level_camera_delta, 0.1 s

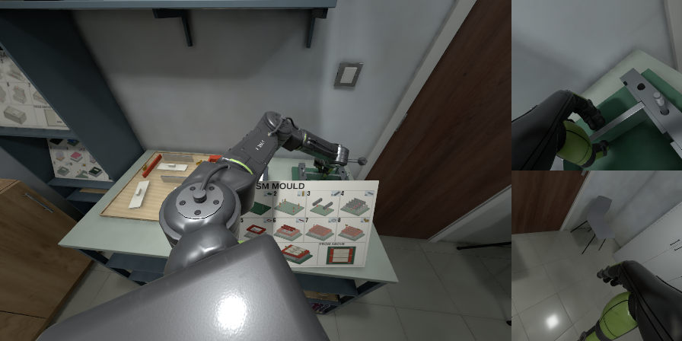R 436 220 -303, 0 100 0, 91 0 42, 96, tips 15 -12 123, 21 106 124, 4 106 125, -13 107 122, -28 104 102. L 324 576 591, 0 100 3, -14 3 -99, 23, tips 15 -28 124, 24 -66 126, 6 -66 125, -10 -41 61, -22 -39 56. Base. Head 66 43. Camera 1430, 0 68 73, 100 0 0

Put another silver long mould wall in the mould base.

R500500500t500500500 L500488500500500500499t500500500i501500500m500500500r500499503l501500503 B500500500
